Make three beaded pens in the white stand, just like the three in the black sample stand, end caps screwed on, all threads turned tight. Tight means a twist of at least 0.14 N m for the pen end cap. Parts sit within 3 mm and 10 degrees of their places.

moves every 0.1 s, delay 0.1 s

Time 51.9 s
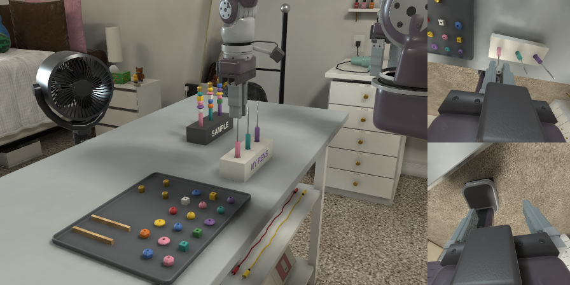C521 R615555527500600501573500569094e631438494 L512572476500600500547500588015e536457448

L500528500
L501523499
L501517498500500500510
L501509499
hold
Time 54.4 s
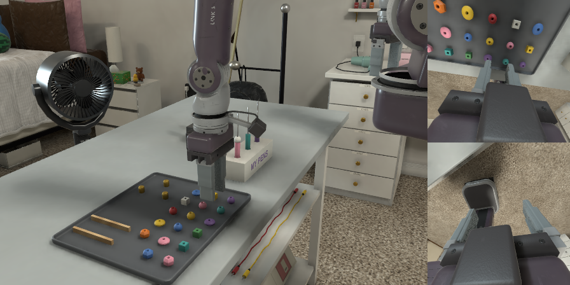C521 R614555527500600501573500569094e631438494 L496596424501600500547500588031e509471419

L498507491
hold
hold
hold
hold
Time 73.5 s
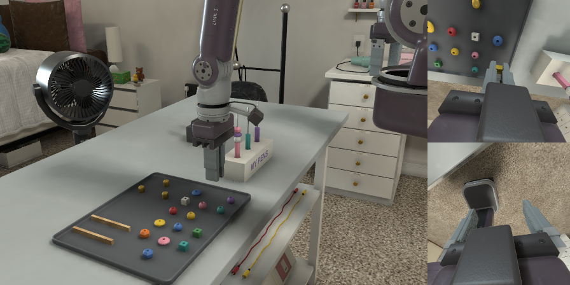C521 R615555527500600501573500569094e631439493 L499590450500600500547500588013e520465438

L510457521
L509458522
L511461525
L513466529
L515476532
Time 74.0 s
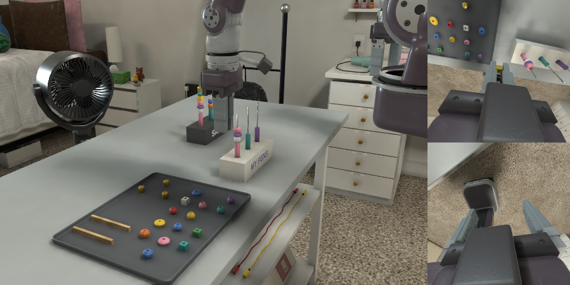C521 R615555527500600501573500569094e631439493 L505568463500600500547500588013e535451439

L515486532
L511493526500500500500
L508498517
L504500508
hold
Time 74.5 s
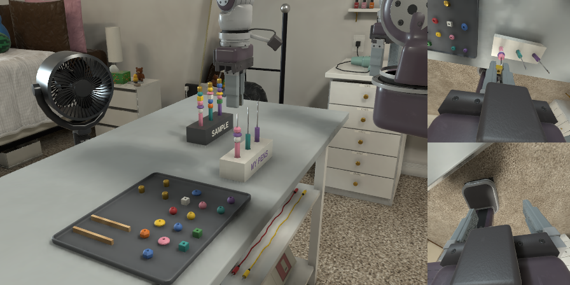C521 R615555527500600501573500569094e631439493 L511563476500600500547500588013e539451444

hold
hold
hold
hold
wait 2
L501501499
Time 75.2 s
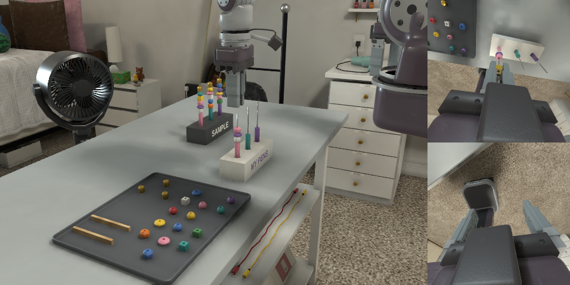C521 R615555527500600501573500569094e631439493 L511563477500600500547500588013e539451444

L502503499
L502504499
L502504499
L502504499
L503504498
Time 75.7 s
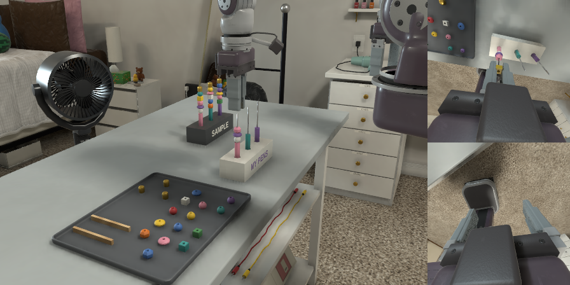C521 R615555527500600501573500569094e631439493 L511565476500600500547500588013e539452445

L502504498
L501504499
L501504499
L501504499
L500503499
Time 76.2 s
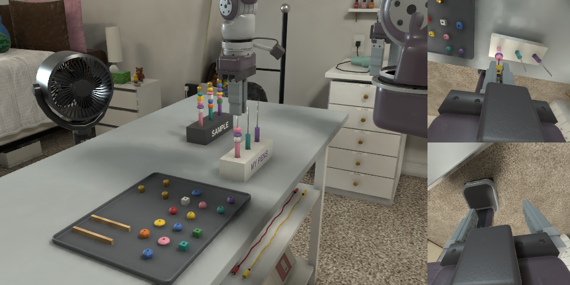C521 R615555527500600501573500569094e631439493 L512568476500600500547500588013e538453446

hold
hold
hold
L501507500
L501515500
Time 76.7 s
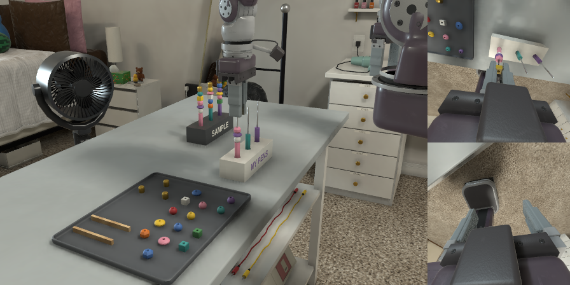C521 R615555527500600501573500569094e631439493 L512570476500600500547500588013e538454446

L501515500
L500511499500500500509
L500505499
L501501499
hold
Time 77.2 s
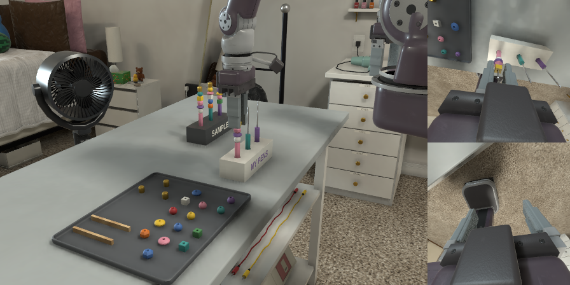C521 R615555527500600501573500569094e631439493 L512575477500600500547500588022e536458449

L501497499
L500488499
L500478497500500500505
L499472490
L496472480
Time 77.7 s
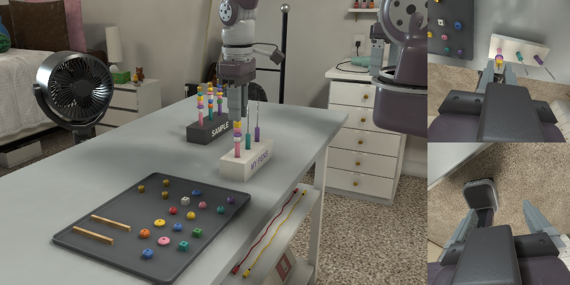C521 R615555527500600500573500569094e631439493 L512567475500600500547500588022e538452444

L493487467
L491506458
L491520457500500500500
L492529461
L493534464
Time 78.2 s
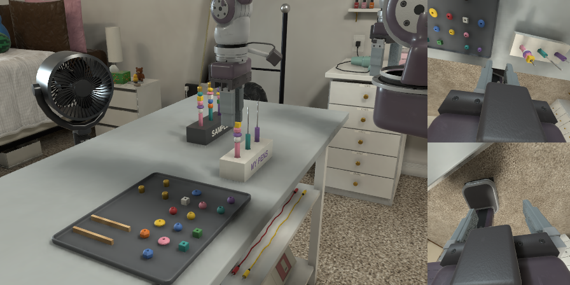C521 R615555527500600501573500569094e631439493 L507571455500600501547499588027e532452435

L493537466
L494538466
L494537466
Re500500499 L494534469e471528489
Re498498503 L494531472e484515495
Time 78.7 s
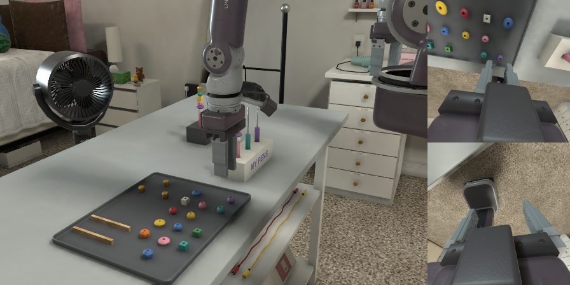C521 R615555527499600501573500569094e631439493 L503591437500600500547500588027e516466430

Re498498503 L496523479e482521489
L498515486e488514491
L499507493e495508494
L499501498e500502498
Le500500499
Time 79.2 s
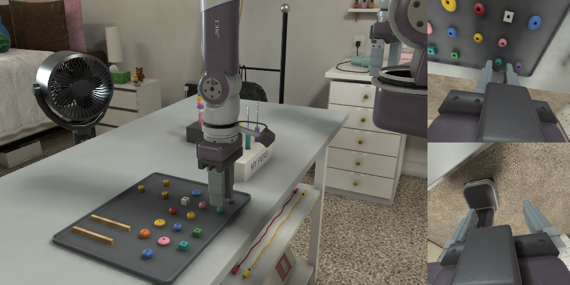C521 R614555527500600501573500569094e631439493 L501599430500600500547500588027e511472427

hold
hold
L500507499
L500514499
Re500500501 L500514500e499515501
Re500500502 L500510500e502511500
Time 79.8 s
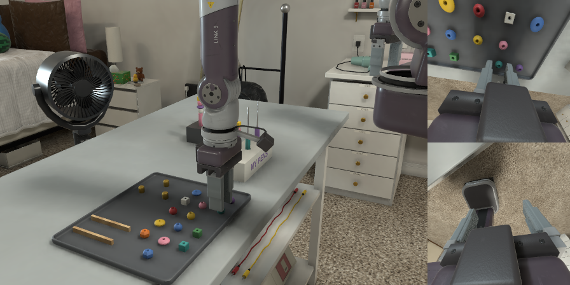C521 R614555527500600501573500569094e631439493 L501603430500600500547500588027e510477427

L501504500
hold
L501499499
L500499499500500500486
hold
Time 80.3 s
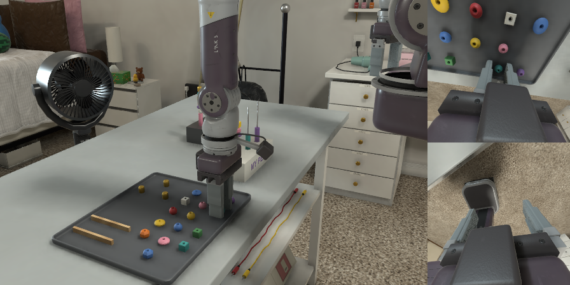C521 R615555527500600501573500569094e631439494 L501605430500600500547500588026e510479427

hold
hold
L501497500
L501487501
Re500500501 L501476504e507478502
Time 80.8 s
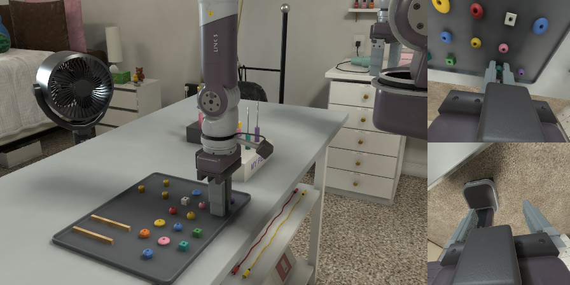C521 R614555527500600501573500569094e631439494 L501603431500600500547500588015e511476427

L504467515e515470508
L507462526e523468515
Re501501498 L508460533e527467516
L508459535
L508459534
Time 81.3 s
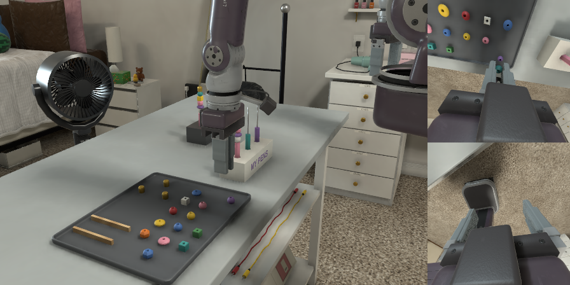C521 R615555527500600501573500569094e631439493 L504583445499600500547501588015e523459433

L508459535
L509464537
L509468540
L509476544
L509485543
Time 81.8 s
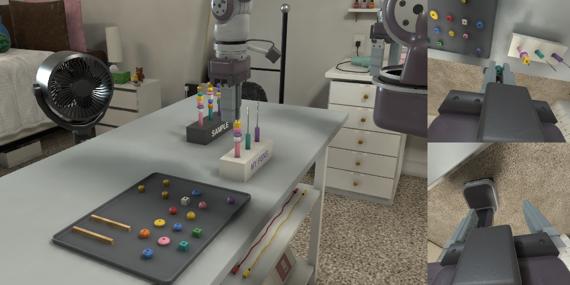C521 R615555527500600501573500569094e631439493 L508564466499600500547501588015e537449439

L507493533
L505498521
L503500510
hold
hold
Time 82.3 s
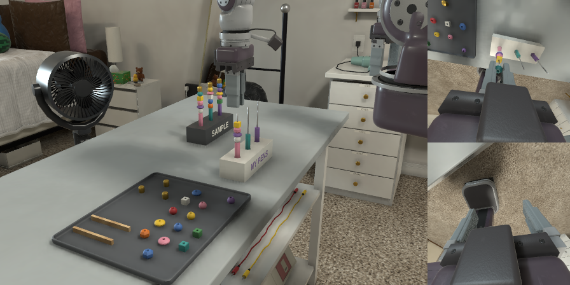C521 R615555527500600501573500569094e631439493 L511563477500600500547500588015e539451443

hold
L501501500
L502503499
L502504499
L502504499
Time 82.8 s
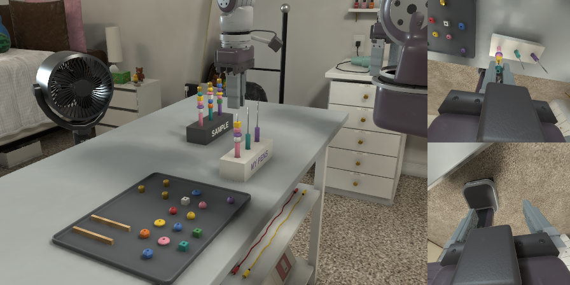C521 R615555527500600501573500569094e631439493 L511564477500600500547500588015e539452444

L502504499
L502504498
L502504498
L501505499
L501505499
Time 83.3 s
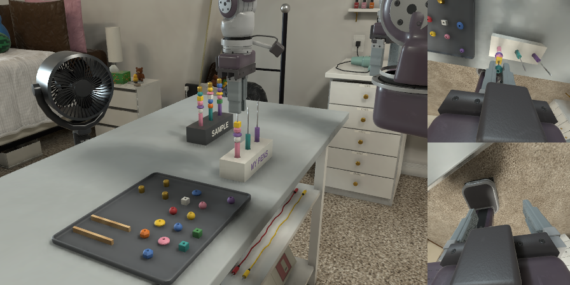C521 R615555527500600501573500569094e631439493 L512567476500600500547500588015e539453445

L501504499
L501503499
hold
hold
hold
L500505499
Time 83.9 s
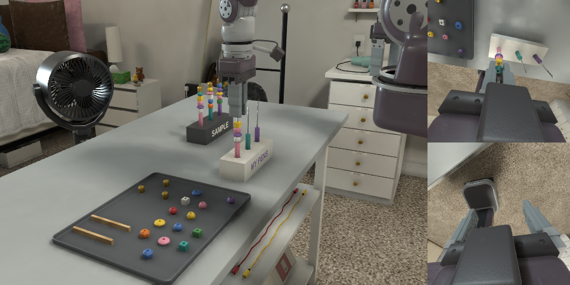C521 R615555527500600501573500569094e631439493 L512568476500600500547500588015e538454446

L500510500499500501509
L500508500
L500502499500500500500
hold
L501497498
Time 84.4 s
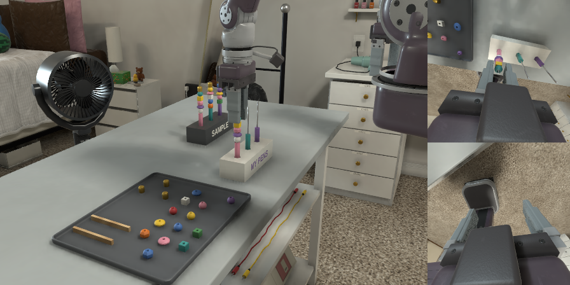C521 R615555527500600501573500569094e631439493 L512572477500600499547501588024e537456447

L501488499
L499479497500500500504
L491478486
L483482474
L477496465
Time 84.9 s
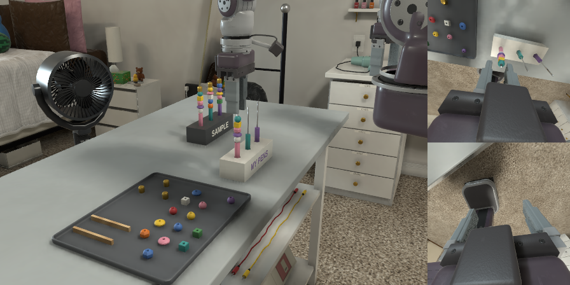C521 R615555527500600500573500569094e631439493 L509564472500600500547501588028e538450440

L474509460
L474518460
L475522461
L475524462
L475524461500500501500
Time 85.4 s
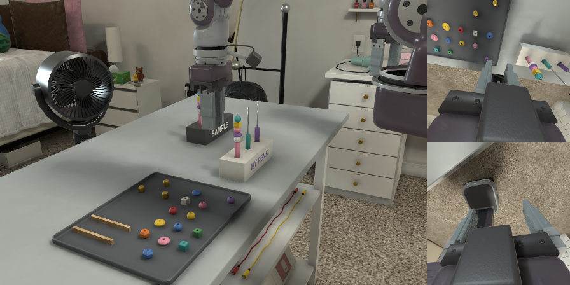C521 R615555527500600500573500569094e631439493 L495571452500600500547500588028e525455431

L476524461
L475525461
L475525462
L475525462
L475524462
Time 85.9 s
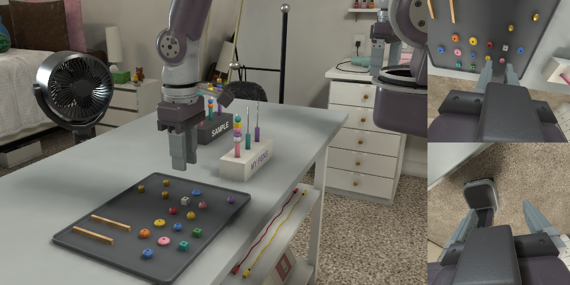C521 R614555527500600501573500569094e631439493 L480584431500600500547500588028e511467420

L476524462
L478523464
L479521468
L484516476
L491510484
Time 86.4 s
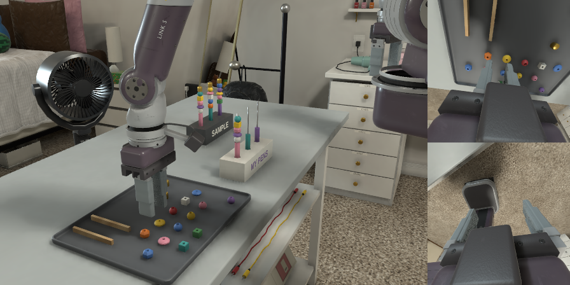C521 R614555527500600501573500569094e631439493 L468597413500600500547500588028e502480409

L496504492
hold
hold
hold
hold
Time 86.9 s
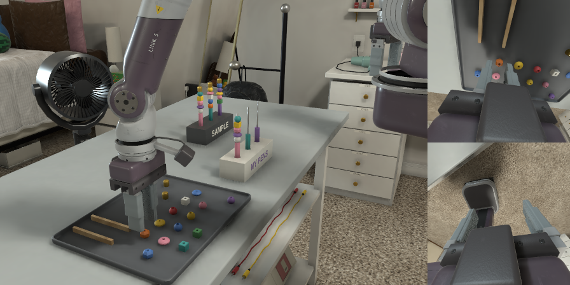C521 R614555527500600501573500569094e631439493 L466599410499600499547501588028e502481407

hold
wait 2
L502507501
L502514501501500499500
L501514501
L500510500
